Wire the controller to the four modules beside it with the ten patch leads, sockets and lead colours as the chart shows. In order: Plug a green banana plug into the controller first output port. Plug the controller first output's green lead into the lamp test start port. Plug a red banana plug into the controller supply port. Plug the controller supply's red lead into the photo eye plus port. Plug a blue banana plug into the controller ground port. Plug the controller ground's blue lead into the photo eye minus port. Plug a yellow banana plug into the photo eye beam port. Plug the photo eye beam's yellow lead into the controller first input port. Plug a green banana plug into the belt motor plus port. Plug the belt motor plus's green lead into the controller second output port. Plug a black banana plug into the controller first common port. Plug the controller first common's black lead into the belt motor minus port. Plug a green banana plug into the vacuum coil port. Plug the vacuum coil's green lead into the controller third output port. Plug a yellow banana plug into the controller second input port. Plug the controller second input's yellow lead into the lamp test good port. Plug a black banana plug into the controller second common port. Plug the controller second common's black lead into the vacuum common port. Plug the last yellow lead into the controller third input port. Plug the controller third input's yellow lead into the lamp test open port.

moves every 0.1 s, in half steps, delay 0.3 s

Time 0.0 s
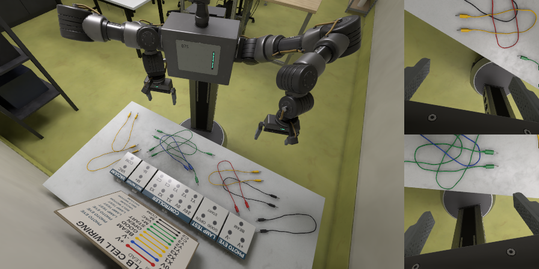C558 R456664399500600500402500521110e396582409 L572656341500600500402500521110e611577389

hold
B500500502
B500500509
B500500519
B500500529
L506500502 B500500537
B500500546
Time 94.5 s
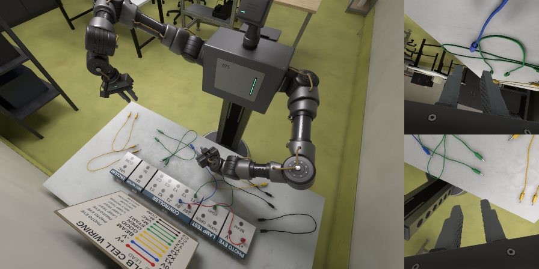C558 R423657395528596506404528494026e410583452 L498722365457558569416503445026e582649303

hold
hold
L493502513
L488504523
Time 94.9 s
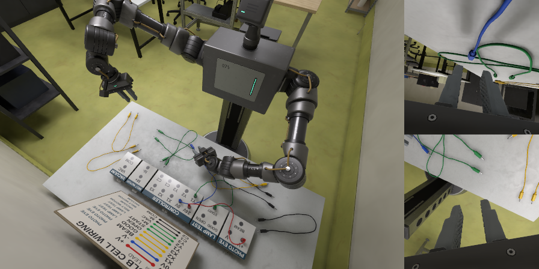C558 R423657394527596507404528494026e410583452 L496725366456557569415500447026e580652304

L482506534500498500500
L478510537
L478518537500496500500
L481524529
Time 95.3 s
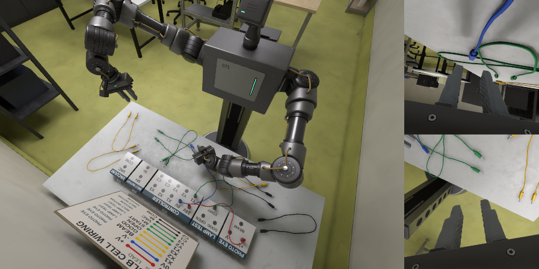C558 R423657394527596507404528494026e410583452 L494726370456557569416500446026e578653305

L487526519
L492524510
L498518506
L499514504
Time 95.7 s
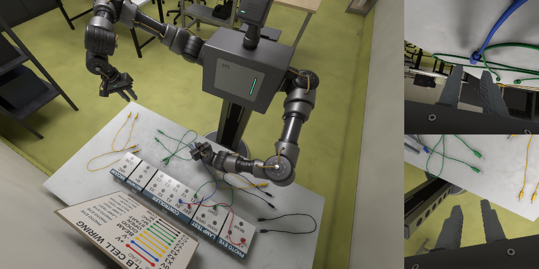C558 R423657394527596507404528494026e410583452 L490731377455557568417500445026e573658309

hold
hold
hold
L502500501500500500474
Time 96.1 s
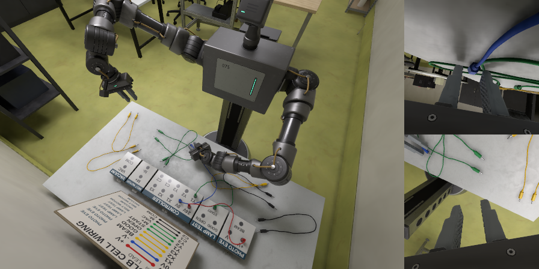C558 R423657394527596507404528494026e410583452 L490734377455557568417500445026e572661310

hold
hold
hold
hold
hold
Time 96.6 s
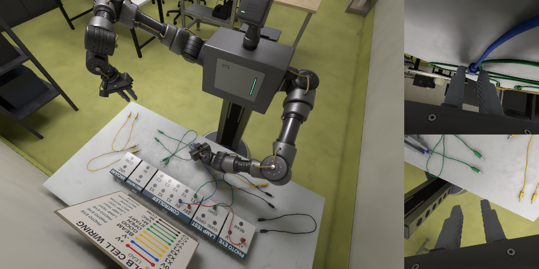C558 R423657394527596507404528494026e410583452 L490734377455557568417500445013e573661310

L499496502
L495488507
L488482517
L479482531
L473490541
L469502546
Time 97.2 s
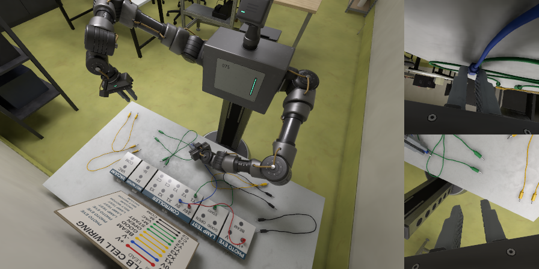C558 R423657394527596507404528494026e410583452 L489732378455557568417500445013e571660310

L474512538
L483518524
L493516513500500500510
L499508504500500500508
